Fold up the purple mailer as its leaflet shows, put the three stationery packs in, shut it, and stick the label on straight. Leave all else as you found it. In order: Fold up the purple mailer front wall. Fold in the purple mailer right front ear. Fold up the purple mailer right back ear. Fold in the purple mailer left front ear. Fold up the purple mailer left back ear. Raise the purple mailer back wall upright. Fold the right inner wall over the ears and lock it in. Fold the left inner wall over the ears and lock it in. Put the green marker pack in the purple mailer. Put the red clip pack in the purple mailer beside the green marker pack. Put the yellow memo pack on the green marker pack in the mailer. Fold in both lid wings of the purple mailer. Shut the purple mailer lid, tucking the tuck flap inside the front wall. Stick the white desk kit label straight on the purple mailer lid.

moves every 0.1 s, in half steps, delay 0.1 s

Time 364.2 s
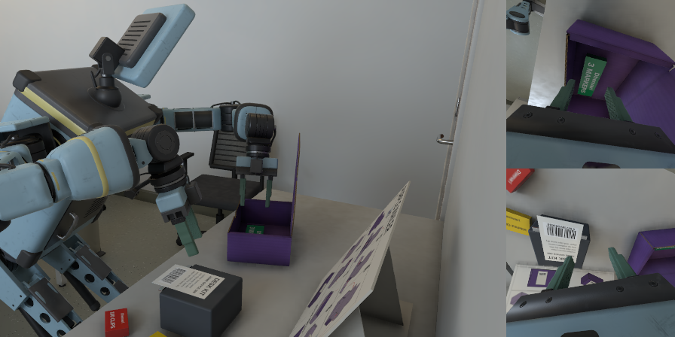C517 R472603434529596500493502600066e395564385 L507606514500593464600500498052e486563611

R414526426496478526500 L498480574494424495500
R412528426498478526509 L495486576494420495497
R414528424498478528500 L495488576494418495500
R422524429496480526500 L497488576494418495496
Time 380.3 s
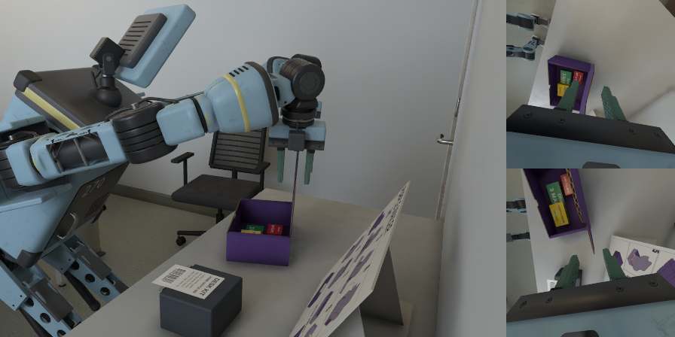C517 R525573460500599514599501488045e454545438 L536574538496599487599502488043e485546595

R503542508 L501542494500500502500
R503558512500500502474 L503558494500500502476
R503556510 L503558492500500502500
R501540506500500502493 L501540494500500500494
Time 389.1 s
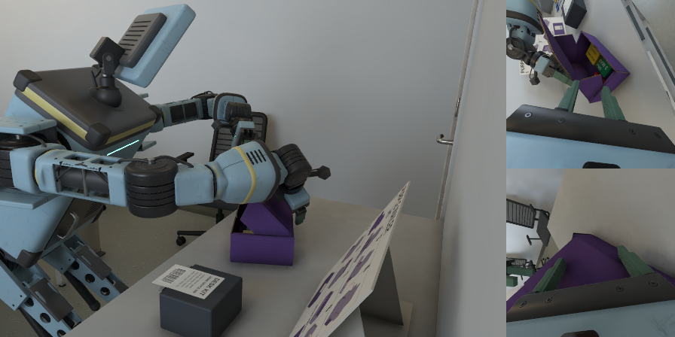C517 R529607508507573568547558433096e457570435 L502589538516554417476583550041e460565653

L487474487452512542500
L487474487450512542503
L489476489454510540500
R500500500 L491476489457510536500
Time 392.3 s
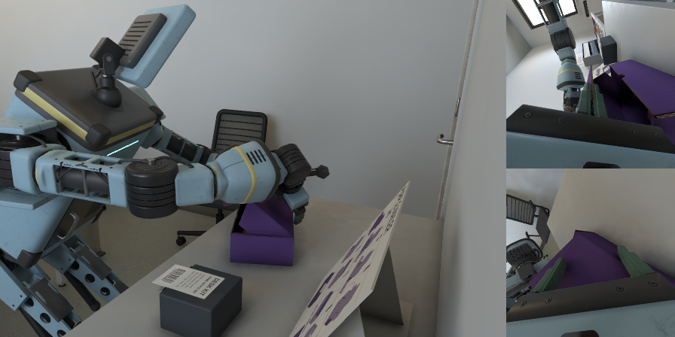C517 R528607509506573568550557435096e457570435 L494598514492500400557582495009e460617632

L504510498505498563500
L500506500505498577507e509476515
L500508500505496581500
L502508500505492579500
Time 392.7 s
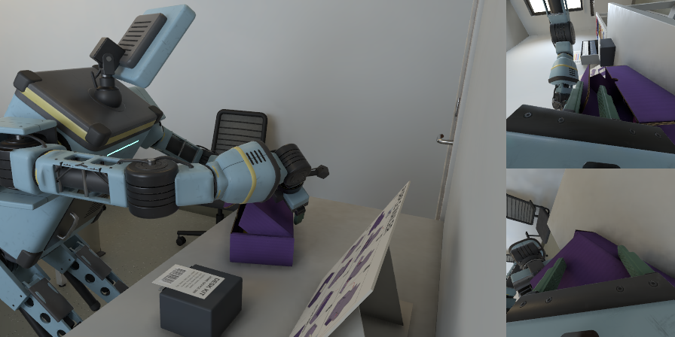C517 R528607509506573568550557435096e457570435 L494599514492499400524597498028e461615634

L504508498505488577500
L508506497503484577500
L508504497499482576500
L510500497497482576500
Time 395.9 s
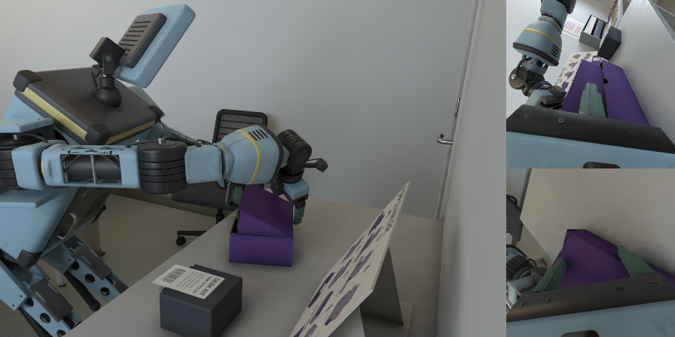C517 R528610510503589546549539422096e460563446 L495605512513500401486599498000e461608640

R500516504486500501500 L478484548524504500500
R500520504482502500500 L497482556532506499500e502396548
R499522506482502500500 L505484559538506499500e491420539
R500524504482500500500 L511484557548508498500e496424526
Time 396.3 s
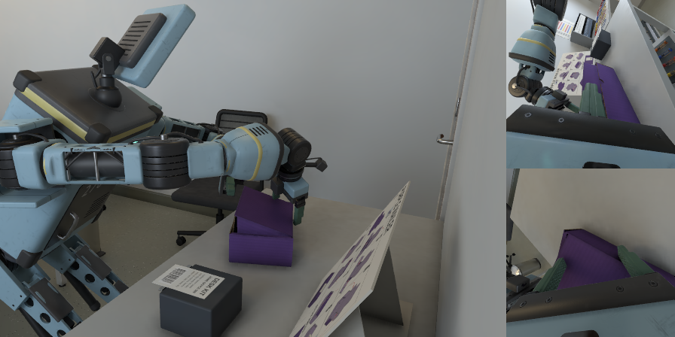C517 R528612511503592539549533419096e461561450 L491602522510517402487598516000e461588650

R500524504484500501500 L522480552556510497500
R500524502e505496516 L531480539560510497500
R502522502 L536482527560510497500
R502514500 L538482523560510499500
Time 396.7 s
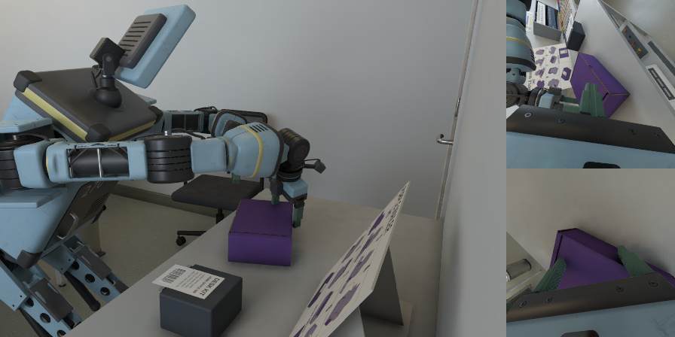C517 R528615511502595532549527417096e462560453 L496597532504555417492583555000e466573648

R504508500 L538484523560510499500
R508488499 L538484523560510497500
R512462499 L538484521560510497500e547434424
R510432499 L538484521560512497500e539430415
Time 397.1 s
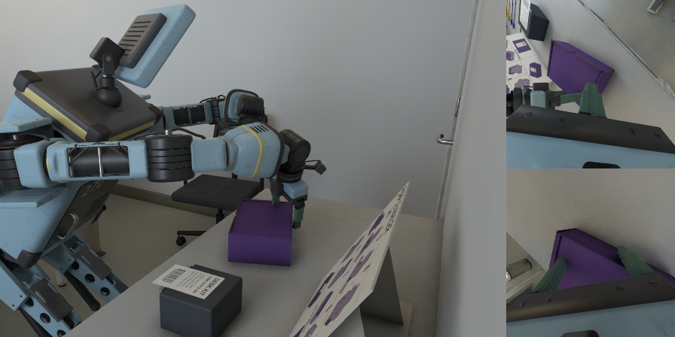C517 R529613511502595531549527417096e462559455 L504594537500586449498551586000e476561633

R506428501 L536482521560512497500
R504456500 L536484523562510497500e526438408
L533486519554510497500e517444415
L517494510530506499500
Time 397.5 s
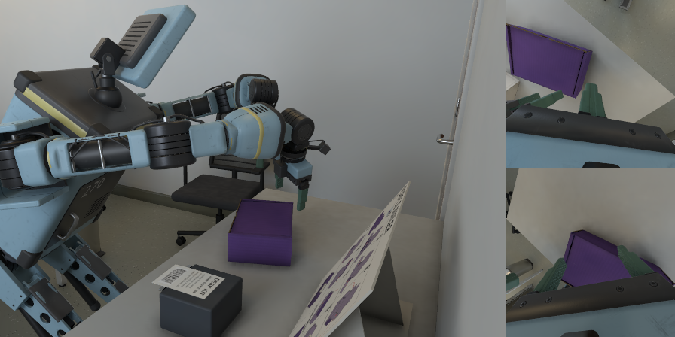C517 R530601511502595531549526417096e461554458 L512590542500600491506509599000e482547615

hold
hold
hold
hold
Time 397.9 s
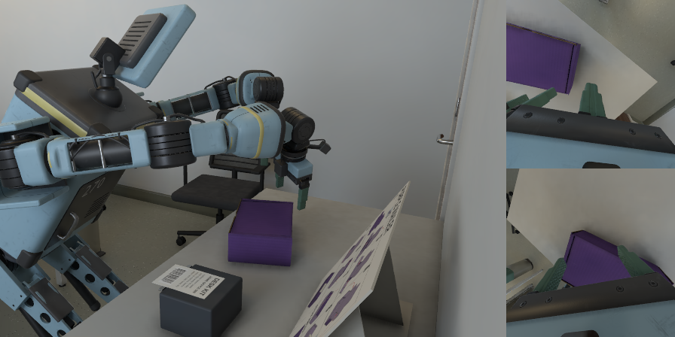C517 R530602511502595531549526416096e461554458 L513589543500600499508501600000e482547613

hold
L502502500
L502502498
L500502498
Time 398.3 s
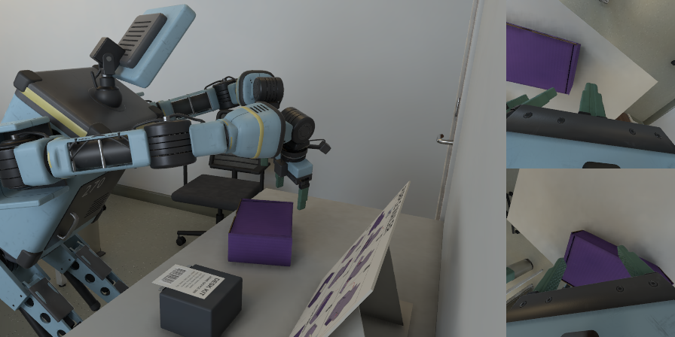C517 R530602511502595531549526416096e461554457 L513590542500600499508501600000e482547613

hold
hold
R487492463508512499490
R474484428516526497500
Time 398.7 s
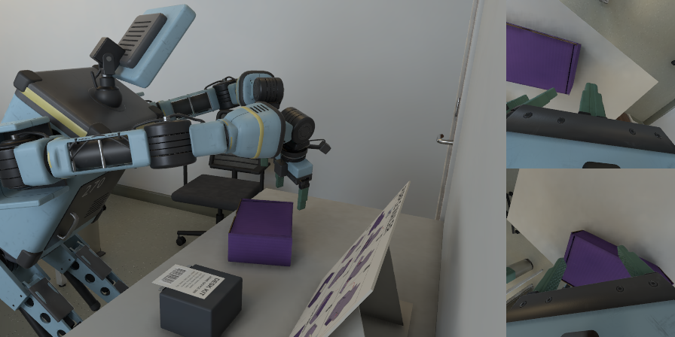C517 R529601509504595532546527416095e460554452 L513590543500600499508501600000e482547613

R468478401522534496481
R465476397525536494500
R461474390527540494490
R459474388526540496500
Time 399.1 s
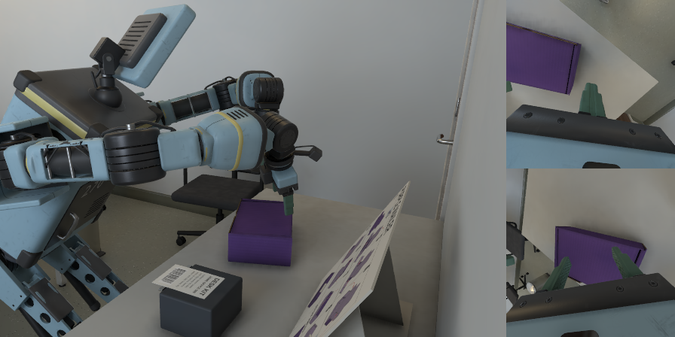C517 R521596487519587546523541412066e447553420 L513590542500600499508501600000e483547613

R459476388526540496490e401508387
R461476388526540496500e398510403
R455480392527540494493e389516412
R444484399525540494500
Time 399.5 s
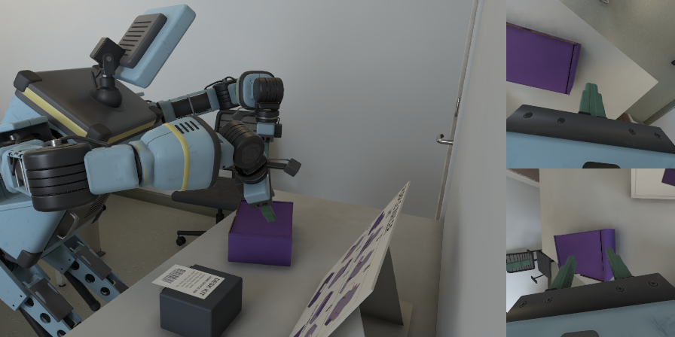C517 R512591463537576553499558419049e424556397 L513590542500600499508501600000e483547613

R429492410524540496500
R414502422526540496500
R404508429527540494496
R399510433527538494500
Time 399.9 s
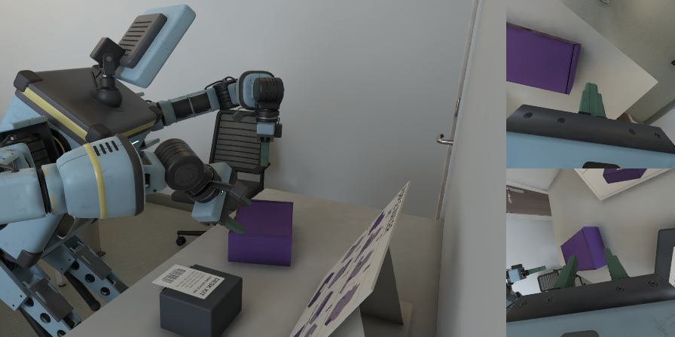C517 R494591445557563552479573435045e394563385 L513590542500600499508501600000e483547613

R399510433526538496500
R399510433524540496500
R399510433525540494497
R397510433527540494500e339548550
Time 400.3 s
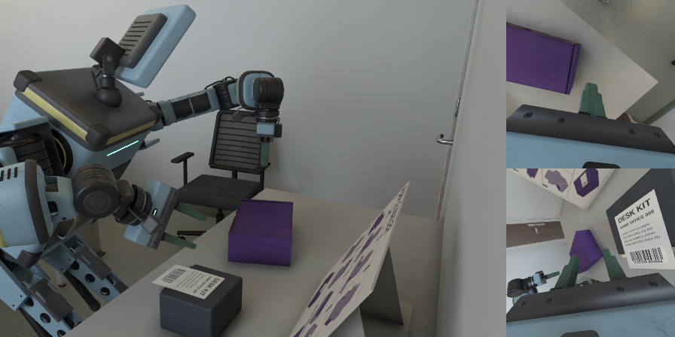C517 R472593431574551544466585459042e358572386 L513590542500600499508501600000e483547613

R397510433526540496500e346550567
R399510433526540496500e356548584
R418510445520532496500
R458504472510516497500
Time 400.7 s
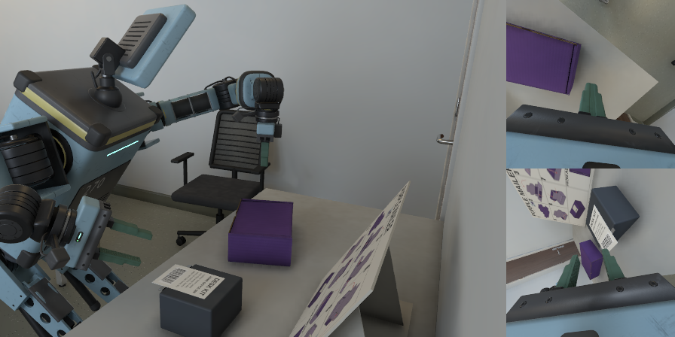C517 R453595418585542531461591484042e333580398 L513590542500600499508501600000e483547613

R491504493502504500497
R502502498500500502497
hold
hold
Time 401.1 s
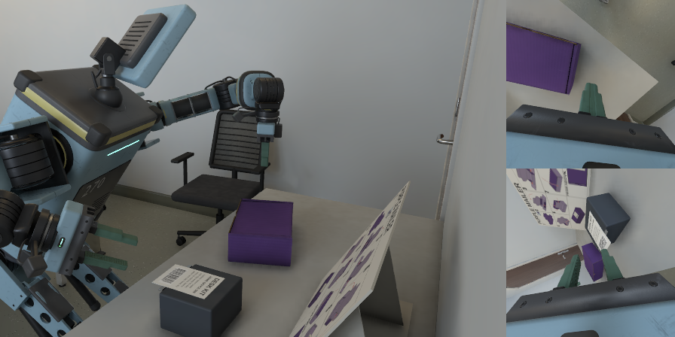C517 R450595417587541528461591488039e326582404 L513590542500600499508501600000e483547613

hold
hold
R508526519506500482497
R517550538511500467494
R516556542511502463500e494568526
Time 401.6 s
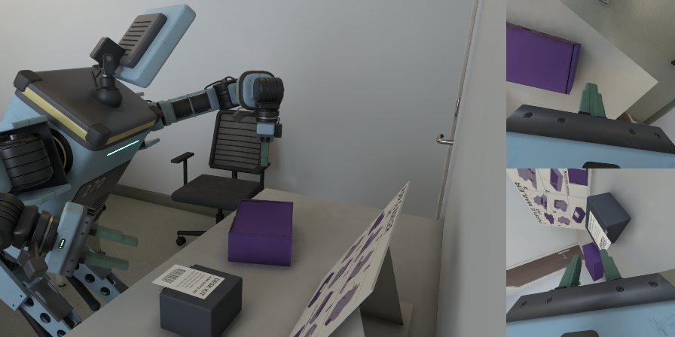C517 R452599419590532530469595490033e325587406 L513590542500600499508501600000e483547613

R515552537509502465495e501590534
R522544530509500471500e511600535
R528532521508500479500e526588526
R523520512505500488500e521544508
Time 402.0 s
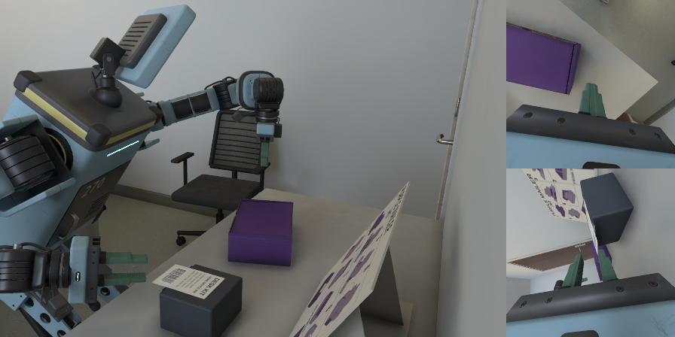C517 R456609427595507531493600498028e328606412 L513590542500600499508501600000e483547613

R510510503500500496500e509498491
Re504476482
Re502472482
Re501476484
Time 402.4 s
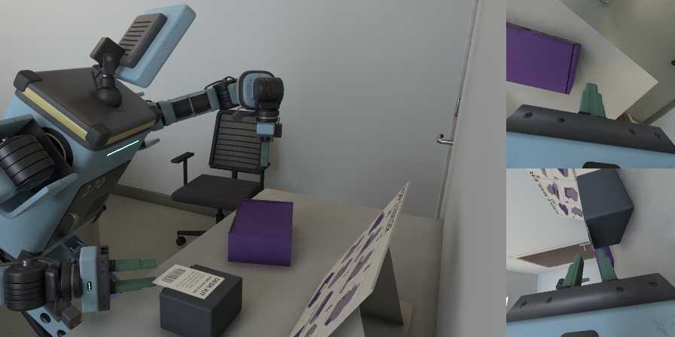C517 R458611428595503530497600499028e329604410 L513590542500600499508501600000e483547613

R500500502e503478486
Re503482488
Re503482488
hold
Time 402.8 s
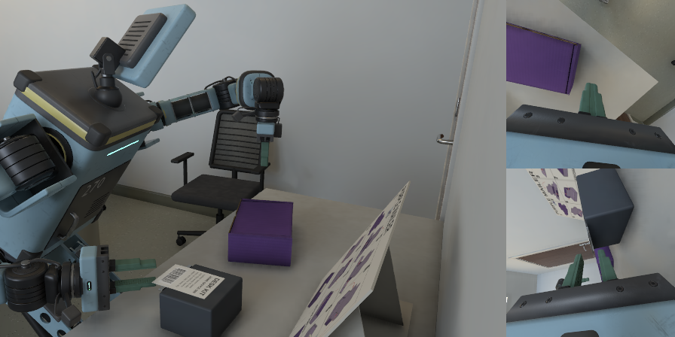C517 R458611428595503530497600499028e330600407 L513590542500600499508501600000e483547613

R500500500e503484490
Re503480488
hold
Re503488492
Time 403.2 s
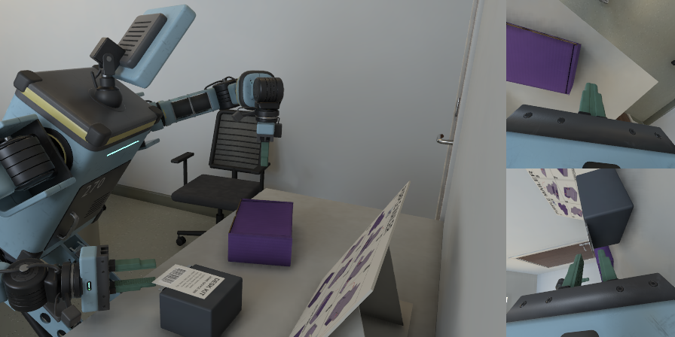C517 R458611428595503530497600499028e330597405 L513590542500600499508501600000e483547613

hold
R500502502e505484490
hold
hold
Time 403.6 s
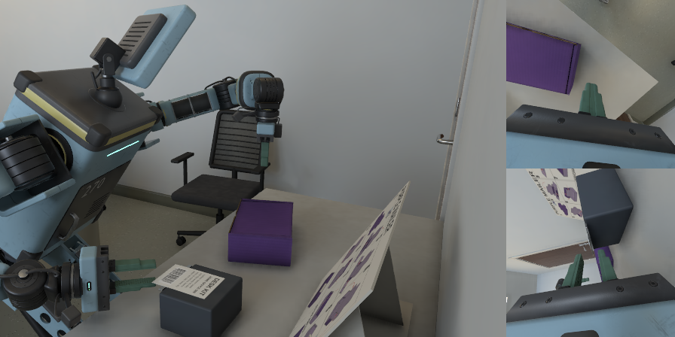C517 R458611428595503530497600499028e331594403 L513590542500600499508501600000e482547613

Re503482490
R500500500500498500500
hold
Re507484491
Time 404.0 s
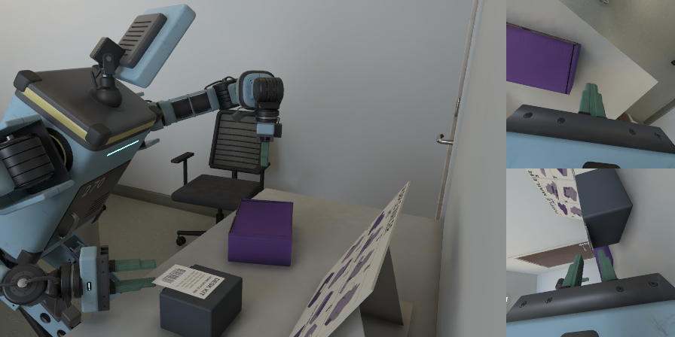C517 R458611428595503531497600499028e332591402 L513590542500600499508501600000e483547613

hold
Re505478488
Re507474487
Re509474487
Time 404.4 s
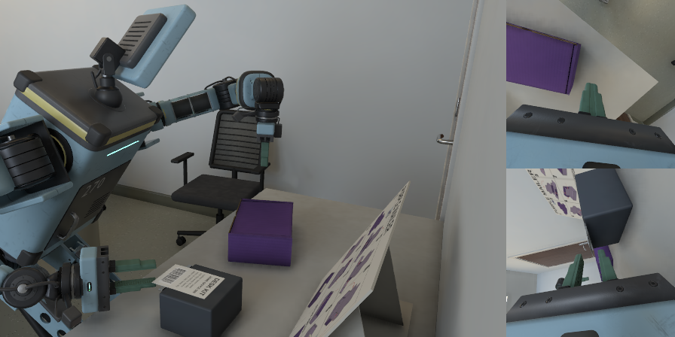C517 R458611428595503531497600499028e334586399 L513590542500600499508501600000e483547613

R500500502e511478489
Re513474487
Re515474487
Re515468485
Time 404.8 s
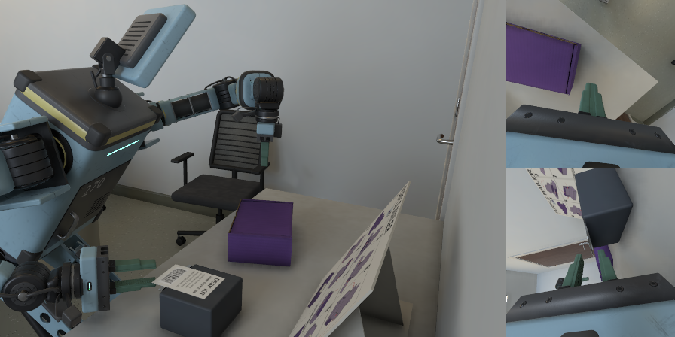C517 R458611428595503531497600499028e336581396 L513590542500600499508501600000e483547613

Re517468485
R510502499502500500494e530474480
R526502498502500496500e548484474
R532504497503500494474
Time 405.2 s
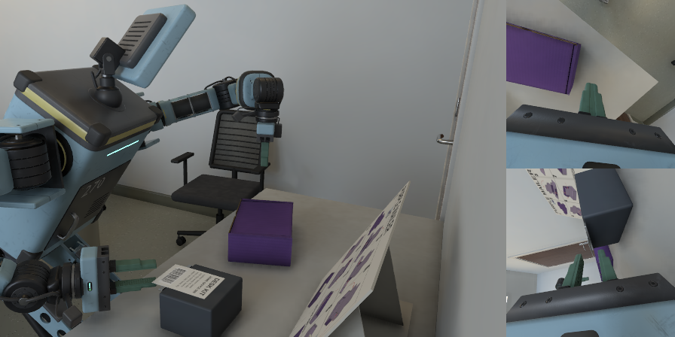C517 R460611428595502531498600500022e343575392 L513590542500600499508501600000e483547613

hold
hold
hold
hold
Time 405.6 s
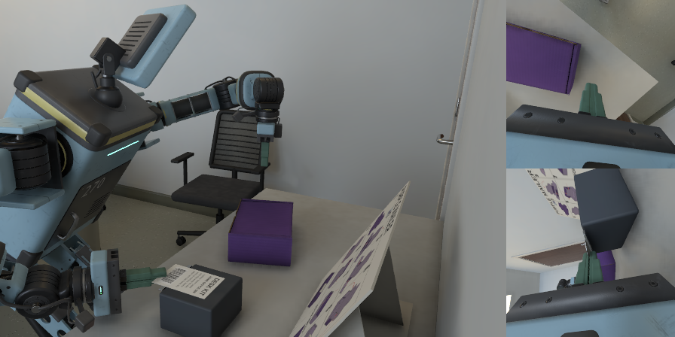C517 R463611427595500531500600500000e346575390 L513590542500600499508501600000e483547613

hold
R489474509500498500500
R484448519500494500500
R497438538500492500500
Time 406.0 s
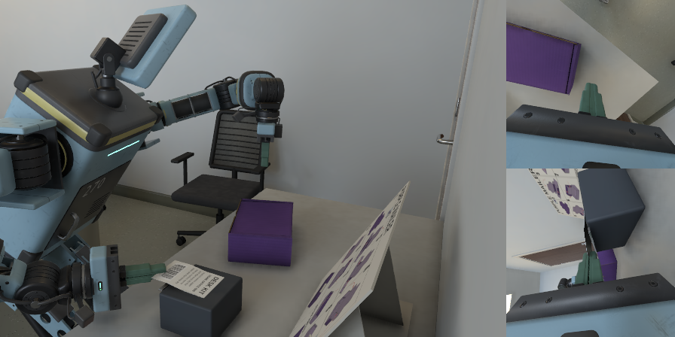C517 R462606429595500533500600500000e342574392 L513590542500600499508501600000e483547613

R522446550500490500500
R543468558500488500500
R553488561500488500500
R559496565500490500500
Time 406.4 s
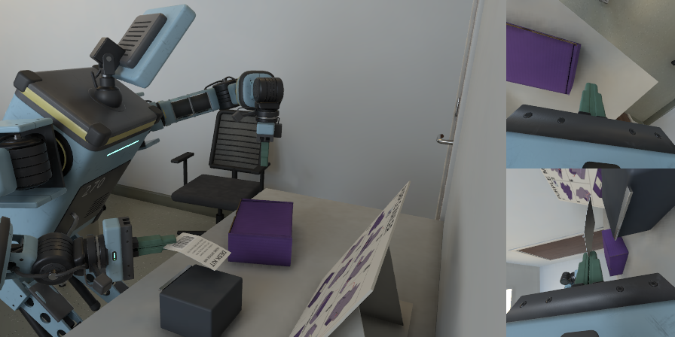C517 R469598441592500540500600500000e352576388 L513590542500600499508501600000e483547613

R566500574500490500500
R571502580500490500500
R575502583500490500500
R573500585500488500500
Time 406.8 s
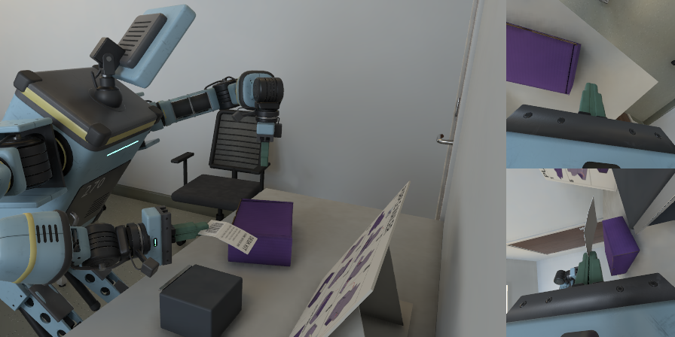C517 R485598458588500547500600500000e383572383 L513590542500600499508501600000e483547613

R567500588500488500500
R554504595500490500500
R539506602500490500500e625484541
R527506607500488500500
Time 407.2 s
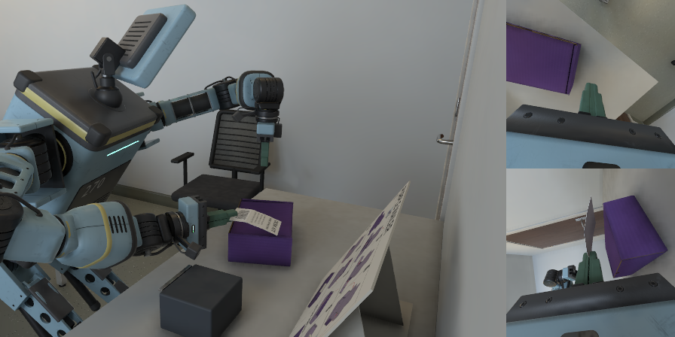C517 R496599476584500554500600500000e405570387 L513590542500600499508501600000e483547613

R521506610500488500500
R514508594500490500500
R508504551
hold
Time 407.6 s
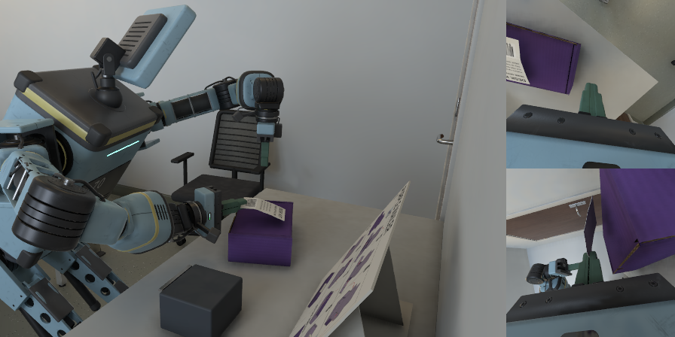C517 R500601497580500560500600500000e429569400 L513590542500600499508501600000e483547613

hold
hold
hold
R502514498 L512516451
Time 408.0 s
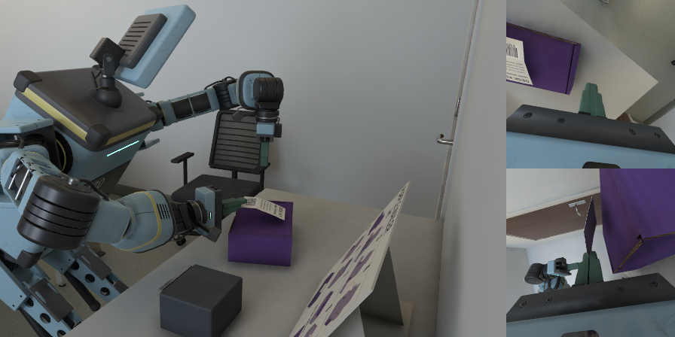C517 R500600497580500560500600500000e429569400 L513590542500600499508501600000e483547613

R504526496 L523530400502502500500
R507534493500502500500 L525538376e518510381
R506530495 L525538378500502500500e511514376
R502518500 L524536382e501522374
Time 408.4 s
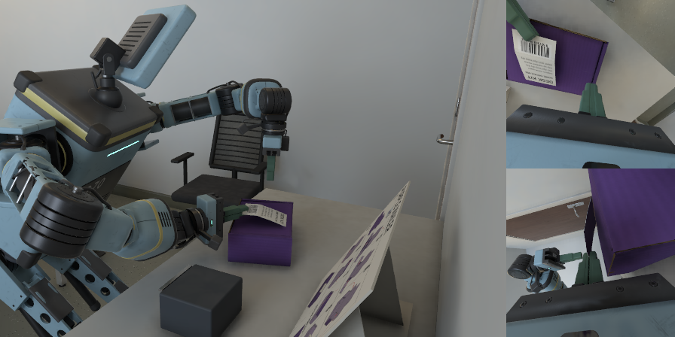C517 R502607496580500559500600500000e430573400 L518597519499600500509500600000e487550589

L524536384498502498500e491524371
L521542397e484528382
L515544417500502498500e479530400
R500502500 L510548451e483528442
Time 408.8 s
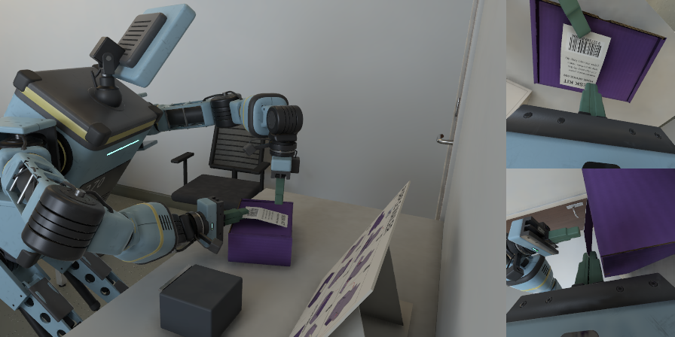C517 R502607496580500559500600500000e430573400 L523606497499600500510500599000e483556563

L504544478
L502534496
L500524500
L500514500
